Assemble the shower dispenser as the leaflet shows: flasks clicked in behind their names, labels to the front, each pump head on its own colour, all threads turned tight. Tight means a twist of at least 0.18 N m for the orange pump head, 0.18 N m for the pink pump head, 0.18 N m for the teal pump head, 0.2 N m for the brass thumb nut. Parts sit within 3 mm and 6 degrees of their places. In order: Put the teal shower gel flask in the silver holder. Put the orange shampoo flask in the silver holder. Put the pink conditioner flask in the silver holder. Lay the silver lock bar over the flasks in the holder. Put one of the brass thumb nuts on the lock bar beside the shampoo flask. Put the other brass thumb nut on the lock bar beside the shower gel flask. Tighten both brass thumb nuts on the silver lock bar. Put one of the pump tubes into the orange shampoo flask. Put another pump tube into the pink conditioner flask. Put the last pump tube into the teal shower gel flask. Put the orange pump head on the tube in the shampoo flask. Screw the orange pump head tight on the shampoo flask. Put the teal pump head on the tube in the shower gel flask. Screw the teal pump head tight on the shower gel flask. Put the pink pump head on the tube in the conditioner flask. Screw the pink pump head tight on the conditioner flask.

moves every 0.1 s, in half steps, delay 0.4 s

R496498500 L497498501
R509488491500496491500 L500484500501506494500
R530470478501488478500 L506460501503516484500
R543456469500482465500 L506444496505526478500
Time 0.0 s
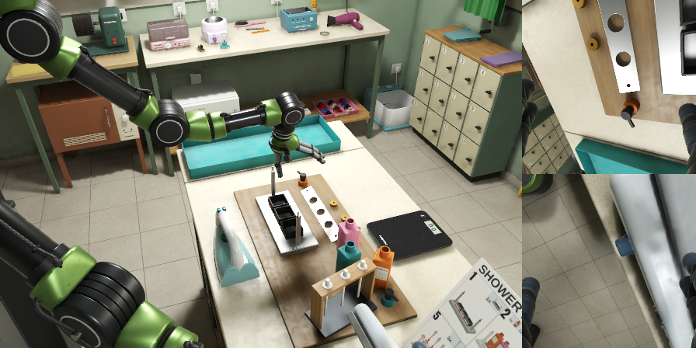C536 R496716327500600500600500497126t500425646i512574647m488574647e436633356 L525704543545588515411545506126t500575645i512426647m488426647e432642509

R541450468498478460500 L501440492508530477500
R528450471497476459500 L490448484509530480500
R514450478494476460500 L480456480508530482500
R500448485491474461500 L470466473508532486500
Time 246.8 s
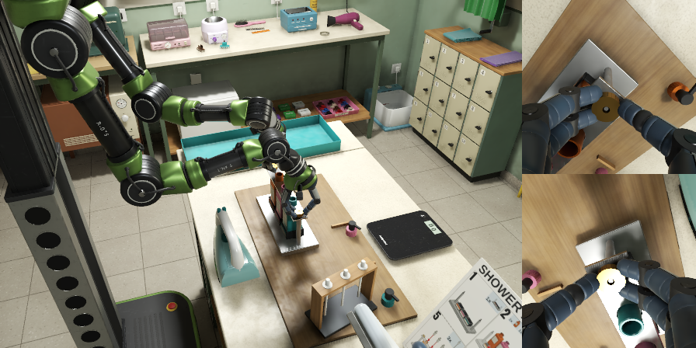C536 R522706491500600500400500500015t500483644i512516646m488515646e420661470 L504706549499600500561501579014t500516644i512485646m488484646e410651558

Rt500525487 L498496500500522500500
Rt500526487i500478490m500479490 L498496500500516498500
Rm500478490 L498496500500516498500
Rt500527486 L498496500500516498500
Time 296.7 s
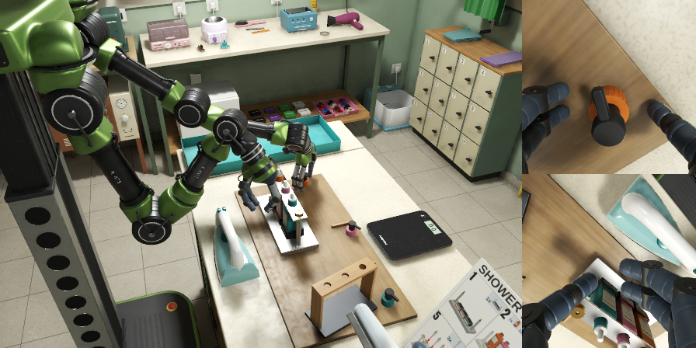C536 R495685473500600500409500541020t500481645i512518647m488518647e421693469 L532741572500600500552500585070t500544646i512456646m488456646e440660564

L500500502500592498500
L500500500498564498500
hold
hold
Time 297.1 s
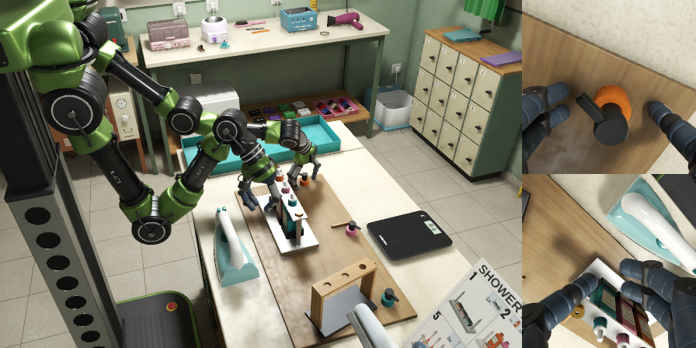C536 R494685473500600500409500541020t500481645i512518647m488518647e421693469 L532741572499600500586501551070t500544646i512456646m488456646e433668567

L498500502500504500500
hold
Li500501500
hold
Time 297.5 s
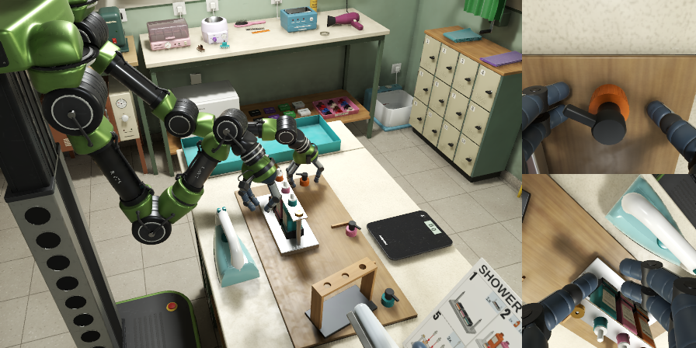C536 R495685473500600500409500541020t500481645i512518647m488518647e421693469 L532741572500600500598500519070t500544646i512456646m488457646e429672570

hold
L499500504i500502501
hold
hold
L499500504
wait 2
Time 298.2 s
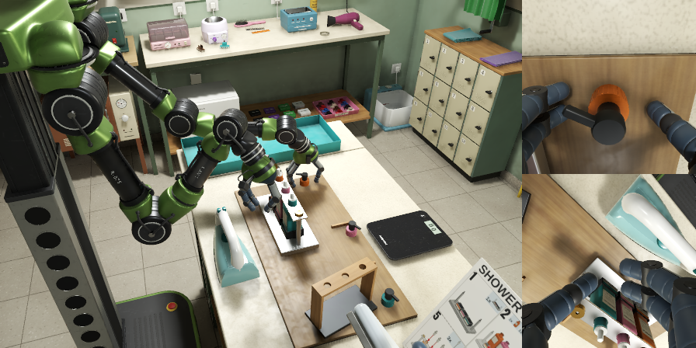C536 R495685473500600500409500541020t500481645i512518647m488518647e421693469 L532741572500600500598500518070t500544646i512456646m488457646e429672570

Li500503500
Lt500495500i500505500m500505500
hold
Lt500495500m500505500
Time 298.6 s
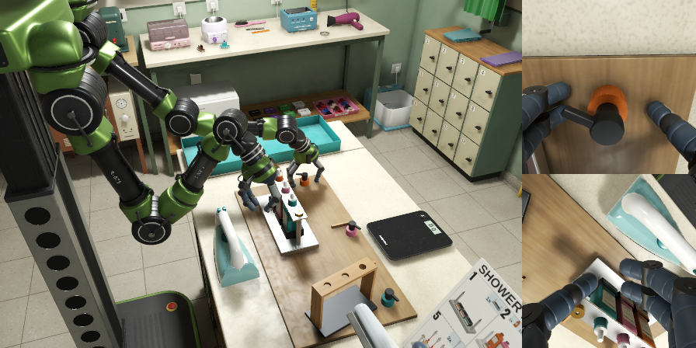C536 R495685473500600500409500541020t500481645i512518647m488518647e421693469 L532741572499600500598501518070t500544646i512456647m488457646e430671570

Lt500495500i500505500m500505500
Lt500495500m500505500
Lt500495500m500505500
Lt500495500i500505500m500505500
Lt500495500m500505500
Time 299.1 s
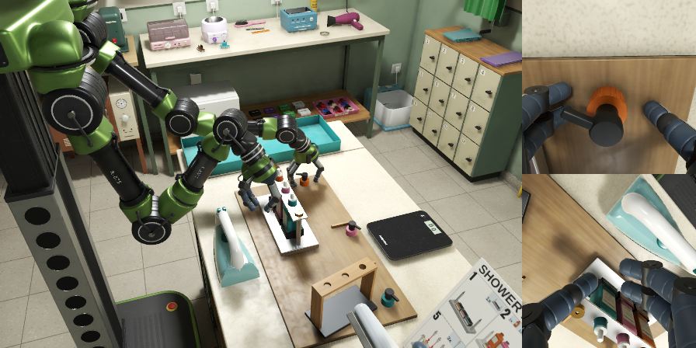C536 R494685473500600500409500541020t500481645i512518647m488518647e421693469 L532741572500600500598500518064t500540646i512457647m488461646e429671570

Lt500495500i500505500m500505500
Lt500495500i500505500m500505500
Lt500495500i500505500m500505500
Lt500494500i500505500m500505500
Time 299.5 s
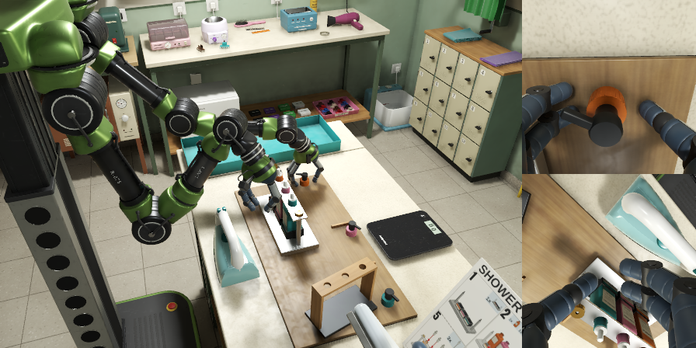C536 R495685473500600500409500541020t500481645i512518647m488518647e421693469 L532741572500600500598500518056t500536646i512459647m488466646e429671570

Lt500494500i500505500m500505501
Lt500494500i500505500
Lt500494500i500505500m500505500
Lt500494500i500505500m500506500
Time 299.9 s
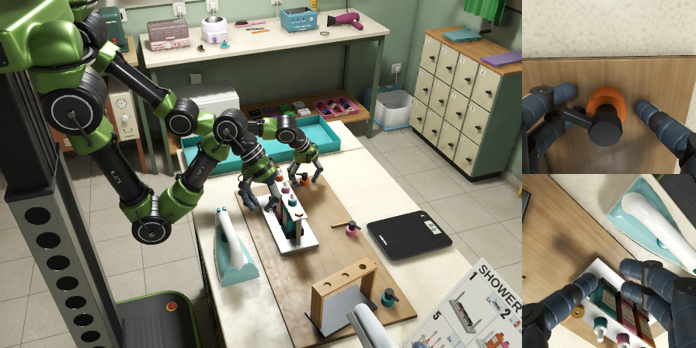C536 R495685473500600500409500541020t500481645i512518647m488518647e421693469 L532741572500600500598500518047t500532646i512462647m488472646e429672570

Lt500494500i500506500
Lt500494500i500506500m500506500
Lt500499499i500506499m500501499
Li500506500
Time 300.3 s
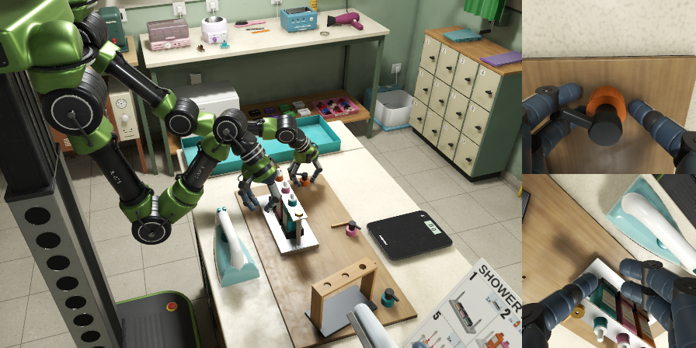C536 R494685473500600500409500541020t500481645i512518647m488518647e421693469 L532741572500600500598500518037t500526646i512467647m488476647e429672570

Li500506500
Li500505500
Li500506500
hold
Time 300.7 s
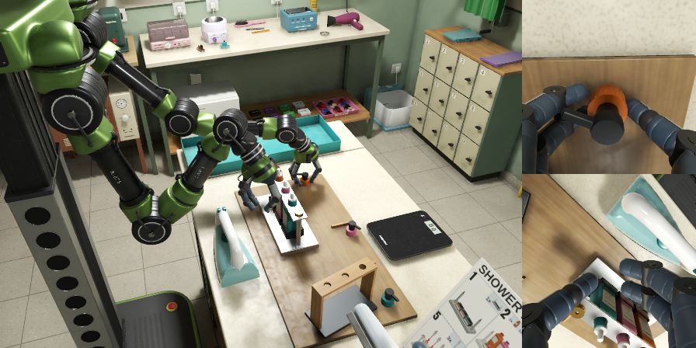C536 R495685473500600500409500541020t500481645i512518647m488518647e421693469 L533741572500600500598500518030t500523646i512473647m488479648e429672570

Li500506500
Li500506499
Li500507499
hold
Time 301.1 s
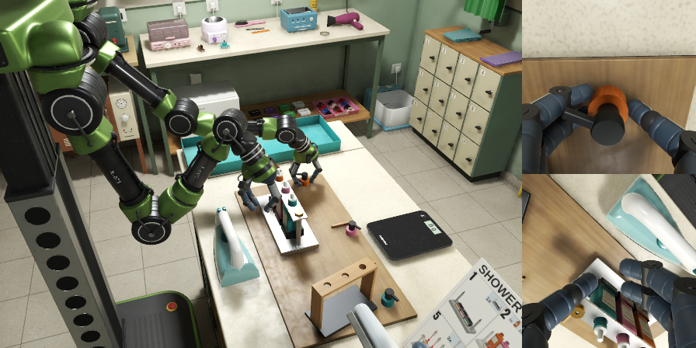C536 R494685473500600500409500541020t500481645i512518647m488518647e421693469 L532741572500600500598500518029t500524645i512477647m488479647e429672570

hold
Lt500498500i500503499m500502500
Lt500495498i500505498m500504499
Lt500495499
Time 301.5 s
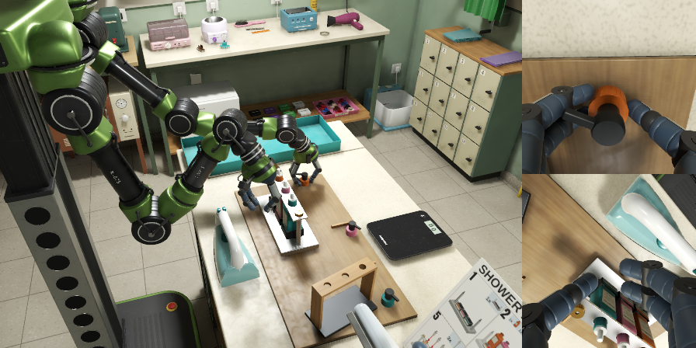C536 R494685473500600500409500541020t500481645i512518647m488518647e421693469 L532741572499600500598501518028t500524645i512479647m488479647e429671570

L498496500
L496474499i500504499
L493446494500496498500
L488414483500488498500
L476398470500478500500
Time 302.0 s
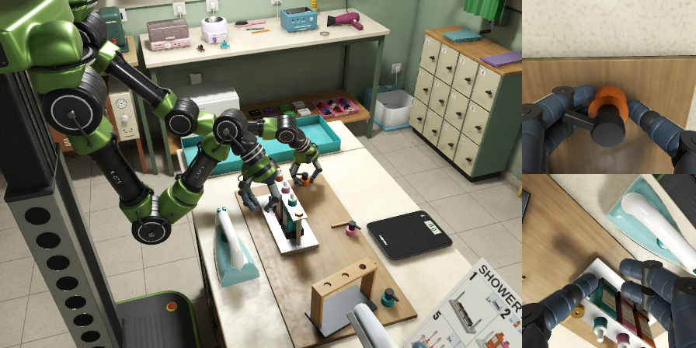C536 R495685473500600500409500541020t500481645i512518647m488518647e421693469 L532741572500600500598500518026t500523645i512480647m488479647e429671570

L466392453498466500500
L457398439500454500500
L453402430500448500500
L450406425500444502500
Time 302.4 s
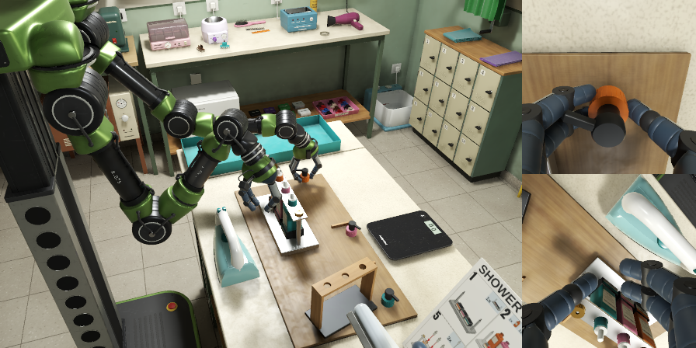C536 R495685473500600500409500541020t500481645i512518647m488518647e421693469 L532734572500600500598500520026t500523645i512480647m488479646e427673569

L448408424500442502500
L448408422500442502500
L448408422500442502500
L448410422500442502500
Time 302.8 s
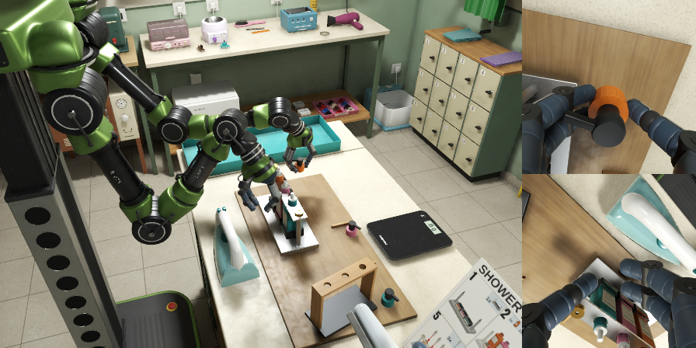C536 R494685473500600500409500541020t500481645i512518647m488518647e421693469 L526717562501600500591499542026t500523645i512480647m488479646e424676564

L447426420500442500500
L450450425500446500500
L462492444500460502500
L476522470500476502500
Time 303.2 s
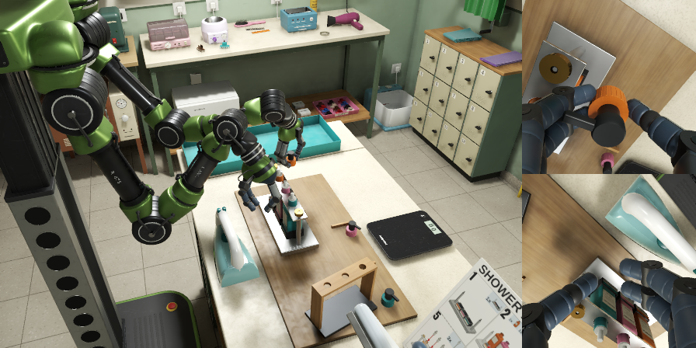C536 R495685473500600500409500541020t500481645i512518647m488518647e421693469 L517701550501600500572499569026t500523645i512480647m488479646e424675557

L488528489
hold
hold
hold
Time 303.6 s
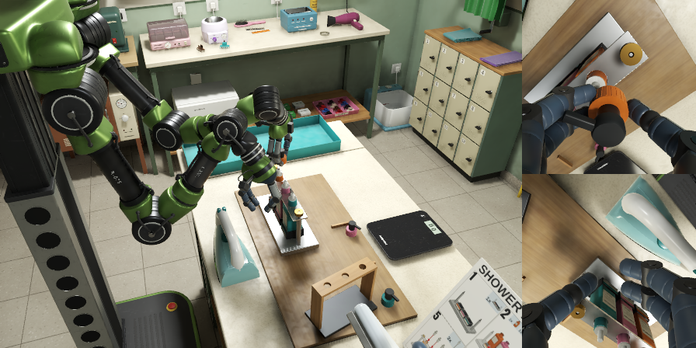C536 R495685473500600500409500541020t500481645i512518647m488518647e421693469 L509692537502600500548499588026t500523645i512480647m488479646e425672549

hold
L498500500
L498500500500506498500
L497502497500510498500
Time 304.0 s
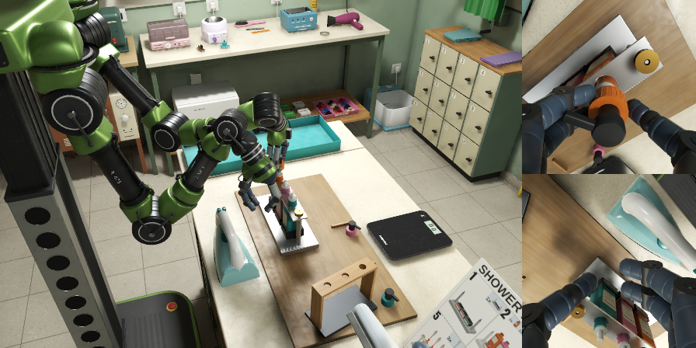C536 R495685473500600500409500541020t500481645i512518647m488518647e421693469 L508696536501600500544500590026t500523645i512480647m488479646e424672548

L497506497
L496510499498504498500
L498510502
L498512502
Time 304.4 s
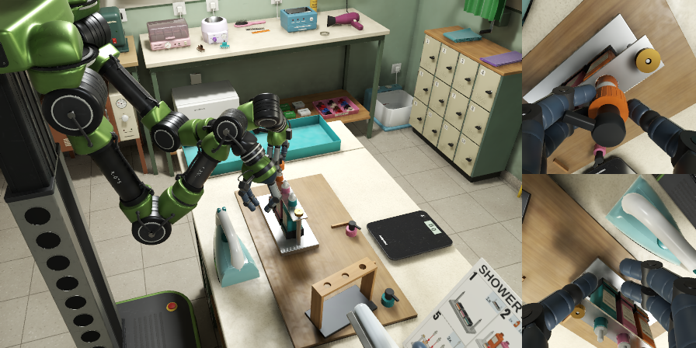C536 R495685473500600500409500541020t500481645i512518647m488518647e421693469 L508696535501600500545500589026t500523645i512480647m488479646e424672548

L498512502
L498512502
L498512502
L498512502
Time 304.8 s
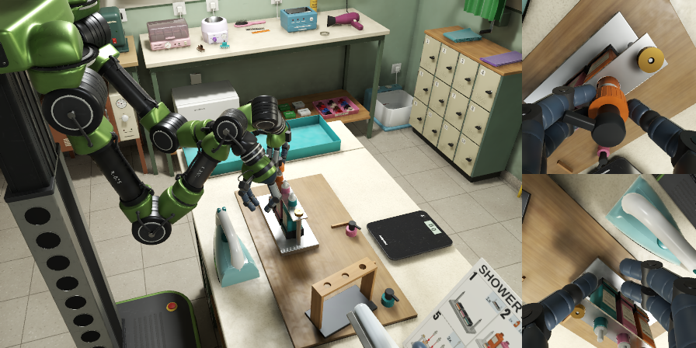C536 R495685473500600500409500541020t500481645i512518647m488518647e421693469 L508698535502600499548500588026t500523645i512480647m488479646e423673548

L496512501
L496512501
L498512502
L498512502
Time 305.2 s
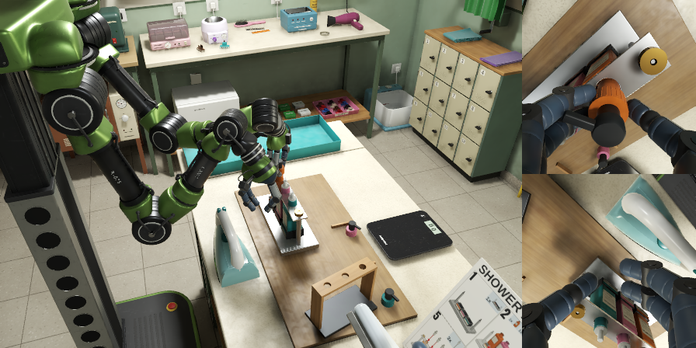C536 R495685473500600500409500541020t500481645i512518647m488518647e421693469 L508700535502600499548500588026t500523645i512480647m488479646e422674549

L498512502
L498510502
L498498502
Li500503500
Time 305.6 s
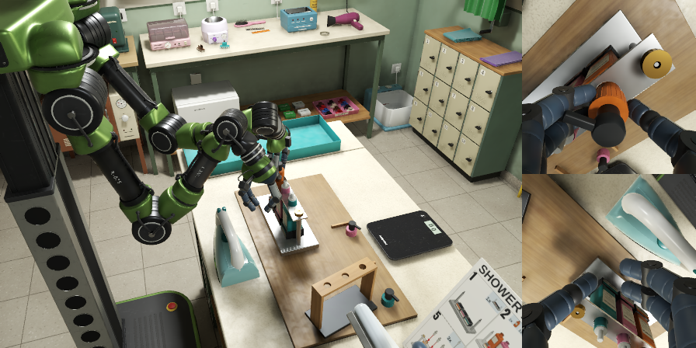C536 R495685473500600500409500541020t500481645i512518647m488518647e421693469 L508703535502600499548500588026t500523645i512480647m488479646e422675549

L498496502
hold
hold
hold
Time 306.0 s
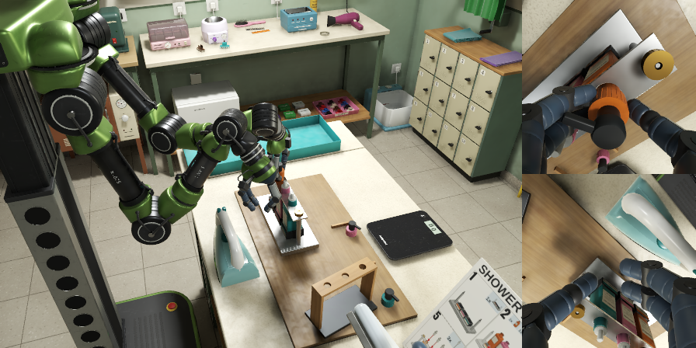C536 R494685473500600500409500541020t500481645i512518647m488518647e421693469 L508703535502600499548500588026t500523645i512480646m488480646e422675549

Li500502499
Lt500498500i500501500m500501500
Lt500501500i500499500m500499500
Lt500502500i500498500m500498500
Lt500503500i500497500m500497500
Lt500504500i500496500m500496500
Lt500510500i500488500m500490500
Lt500517500i500481500m500482500
Lt500515500i500483500m500483500
hold
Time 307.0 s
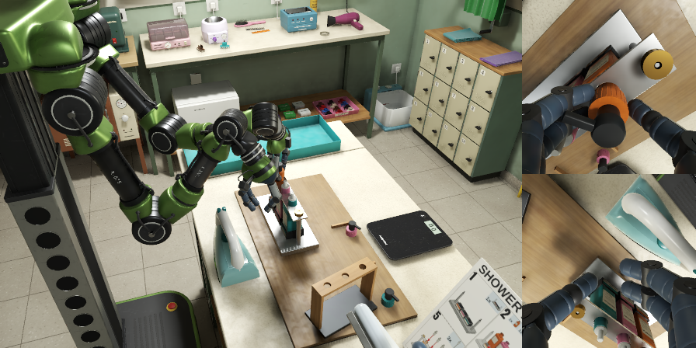C536 R495685473500600500409500541020t500481645i512518647m488518647e421693469 L508703535502600499548500588030t500525646i512478647m488478647e422675549

hold
hold
L498498500
L504488482502510502500
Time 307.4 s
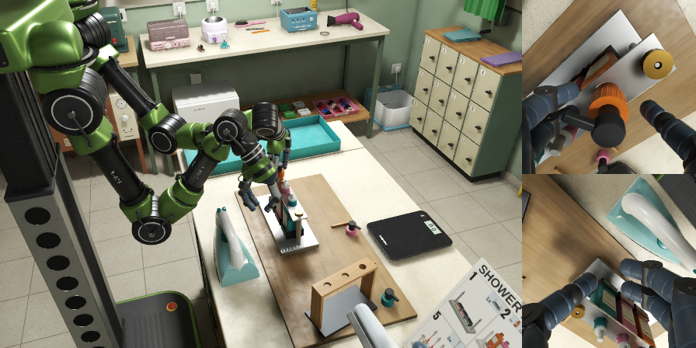C536 R495685473500600500409500541020t500481645i512518647m488518647e421693469 L508703535502600499548500588061t500540646i512462647m488462647e422675549

L512474458503522505500
L506464438501522504500
L491460430
L474468436
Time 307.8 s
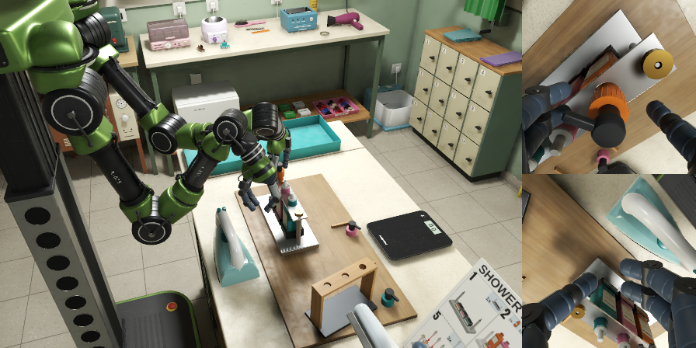C536 R495685473500600500409500541020t500481645i512518647m488518647e421693469 L508703535502600499548500588069t500544646i512457647m488457647e422675549

L458480449
L448492468
L440496486500500500500
L442498509
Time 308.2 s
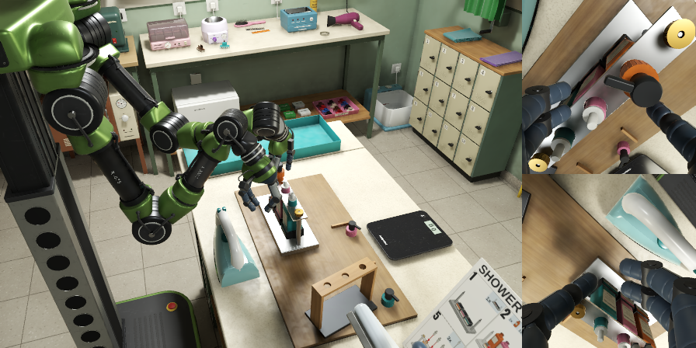C536 R495685473500600500409500541020t500481645i512518647m488518647e421693469 L509698525500600500557500582069t500544646i512457647m488457647e424671545

L446500529
L463500547
L478500559
L503500560
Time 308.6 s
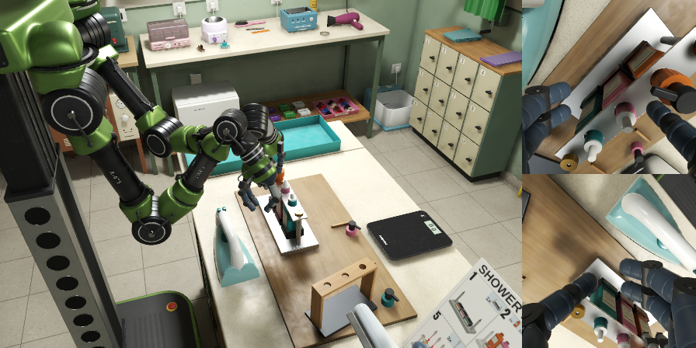C536 R494685473500600500409500541020t500481645i512518647m488518647e421693469 L500696519500600500557500582069t500544646i512457647m488457647e421673542

L522500554
L541500538
L552500522t500502499
L556500498
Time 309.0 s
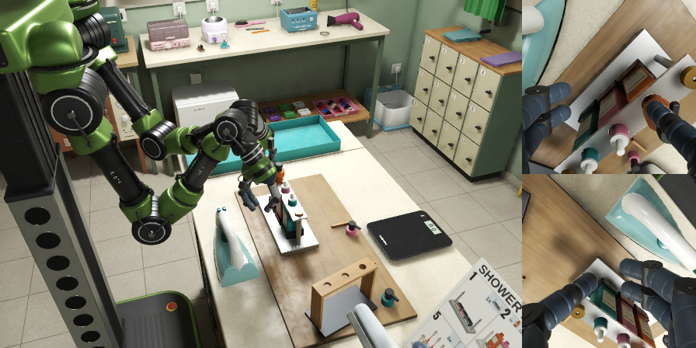C536 R495685473500600500409500541020t500481645i512518647m488518647e421693469 L495696526500600500557500582068t500543646i512457647m488457647e415678546

L550498479
L536498459
L518498447t500501500
L496498444
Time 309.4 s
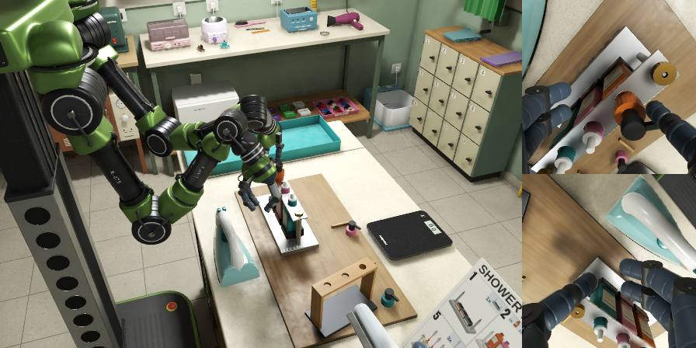C536 R495685473500600500409500541020t500481645i512518647m488518647e421693469 L502697532499600500557500582069t500543645i512457647m488457647e419677548

L476500445
L458498460
L444500477t500498501
L440500501t500497501
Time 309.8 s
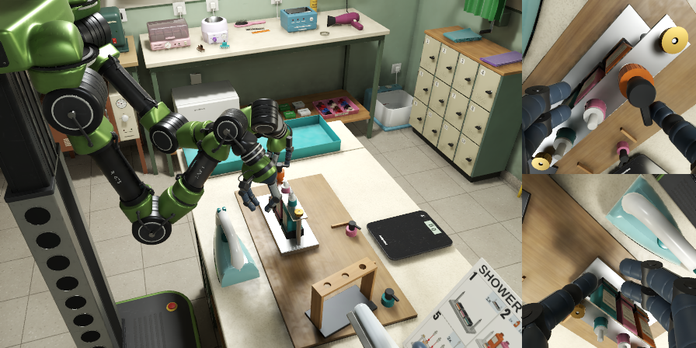C536 R495685473500600500409500541020t500481645i512518647m488518647e421693469 L508697526499600500557500582071t500546645i512457647m488457647e424671545

L442500522t500496501
L454500541
L469500553t500498500
L493500558
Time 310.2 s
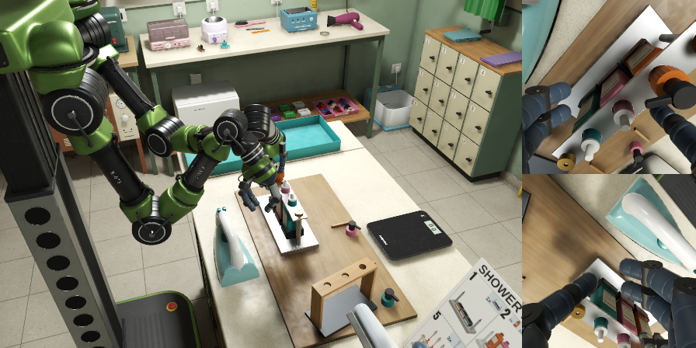C536 R495685473500600500409500541020t500481645i512518647m488518647e421693469 L502697519500600500557500582072t500547645i512457647m488457647e421672542

L513500558
L534498547
L548500532t500502500
L556498507
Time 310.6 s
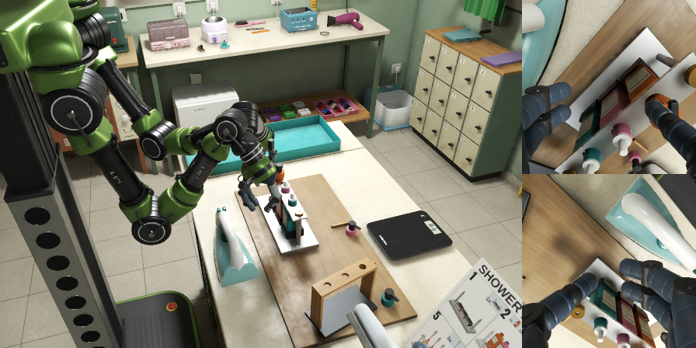C536 R494685473500600500409500541020t500481645i512518647m488518647e421693469 L495697525500600500557500582067t500542646i512457647m488457647e415678545

L554500488t500503500
L543498465
L528498451t500503499
L505498444
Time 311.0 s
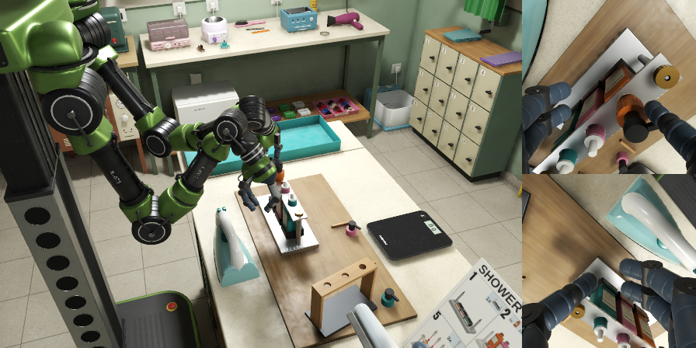C536 R495685473500600500409500541020t500481645i512518647m488518647e421693469 L501697532499600500557500582067t500542646i512457647m488457647e418677548

L484498445
L464500453t500499500
L450500468t500497500
L441500490
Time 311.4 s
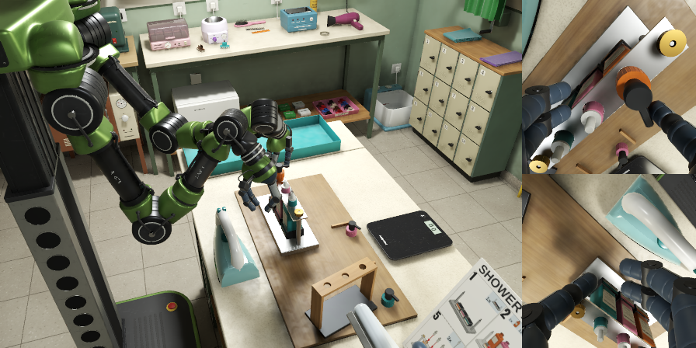C536 R495685473500600500409500541020t500481645i512518647m488518647e421693469 L508697527499600500557500582071t500546645i512457647m488457647e424672545

L440500513t500496500
L449500533
L462500549t500497501
L485500558
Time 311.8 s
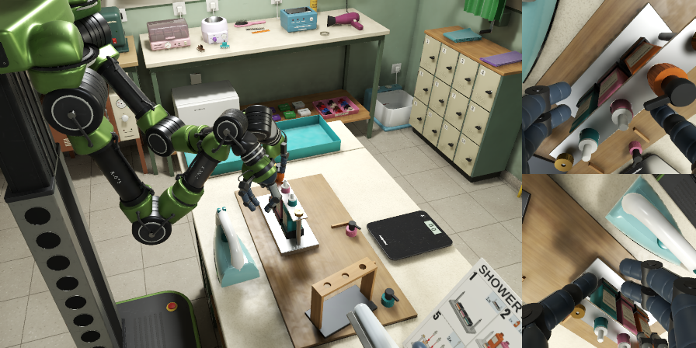C536 R495685473500600500409500541020t500481645i512518647m488518647e421693469 L503697519500600500557500582072t500547645i512457647m488457647e422672542

L505500561
L527500551t500501500
L542500538t500502500
L554498516t500503500
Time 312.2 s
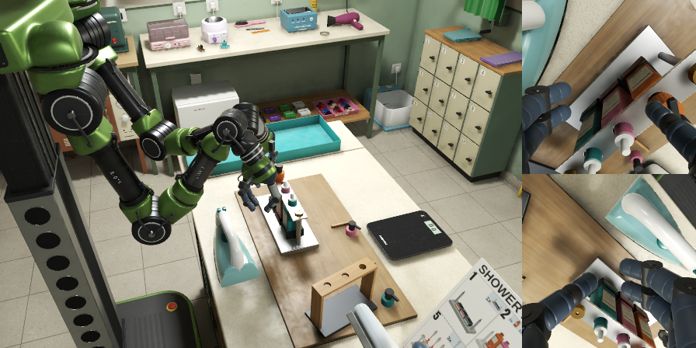C536 R494685473500600500409500541020t500481645i512518647m488518647e421693469 L495697524500600500557500582067t500542645i512457647m488457647e415678545

L554498496
L547498474t500503500
L535500457t500503500
L514498446
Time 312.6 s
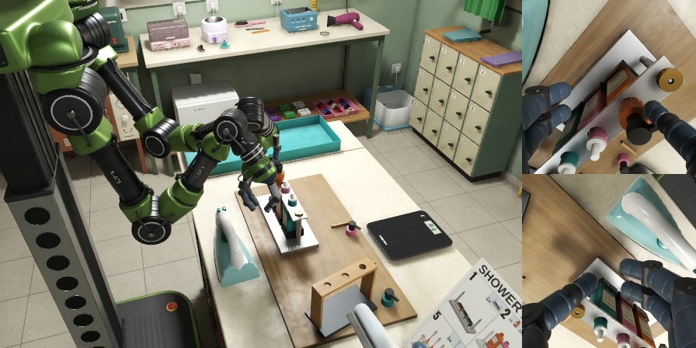C536 R495685473500600500409500541020t500481645i512518647m488518647e421693469 L500698532500600500557500582067t500541646i512457647m488457647e417678548

L495498441
L475498449
L464498461
L460500477t500498500
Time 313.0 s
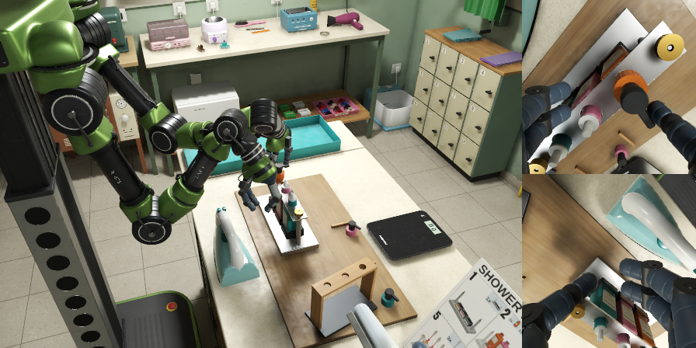C536 R495685473500600500409500541020t500481645i512518647m488518647e421693469 L508698528499600500557500582070t500545646i512457647m488457647e423673546

L465500490t500497500
L476500497t500497499
Lt500496499
hold
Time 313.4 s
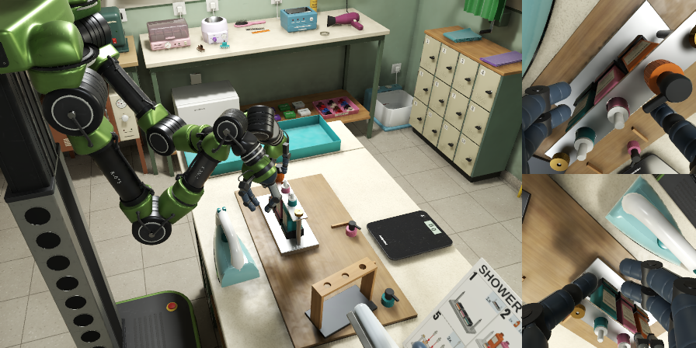C536 R495685473500600500409500541020t500481645i512518647m488518647e421693469 L505698519500600500557500582072t500547646i512457647m488457647e423672542

hold
hold
hold
Lt500499501
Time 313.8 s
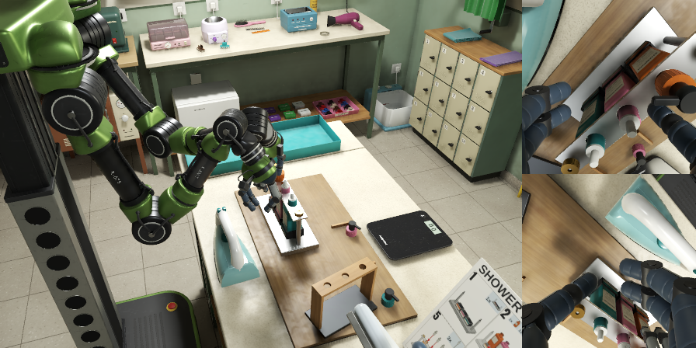C536 R495685473500600500409500541020t500481645i512518647m488518647e421693469 L501698518500600500557500582069t500544645i512457647m488457647e420673542

L495498503
hold
L495498503
hold
hold
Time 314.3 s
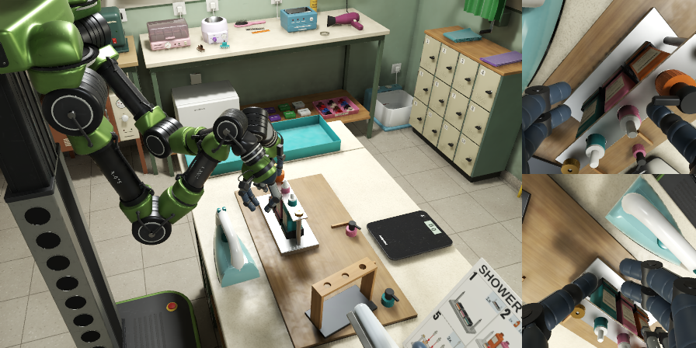C536 R495685473500600500409500541020t500481645i512518647m488518647e421693469 L501698518500600500557500582069t500544645i512457647m488457647e420673542

hold
L515498507t500501500
L532500513
L540498523
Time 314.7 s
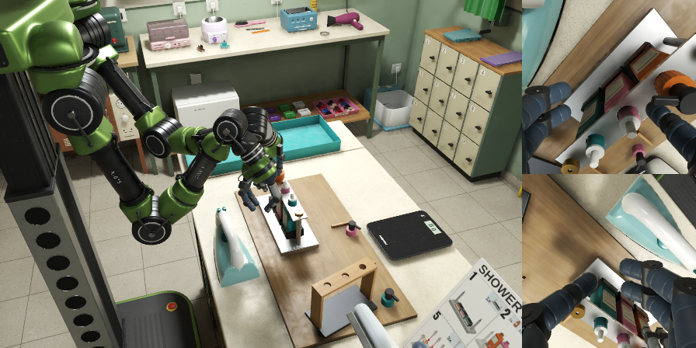C536 R495685473500600500409500541020t500481645i512518647m488518647e421693469 L501698519500600500557500582068t500543646i512457647m488457647e420674542

L537500535
L524504547
L514510555
L501528566
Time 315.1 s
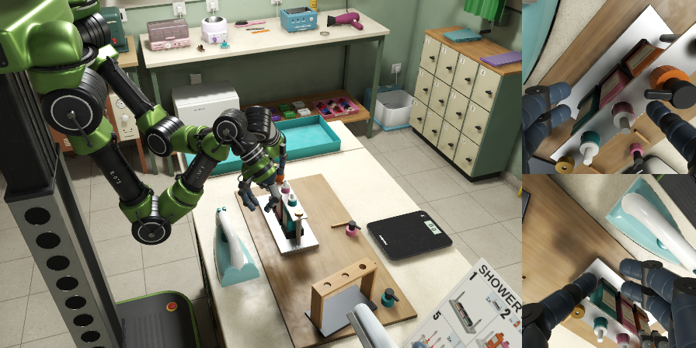C536 R494685473500600500409500541020t500481645i512518647m488518647e421693469 L504698520500600500557500582069t500544646i512457647m488457647e421672542

L492544570500494498500
L489540555500460498500
L491522531500430498500
L495506511500436500500
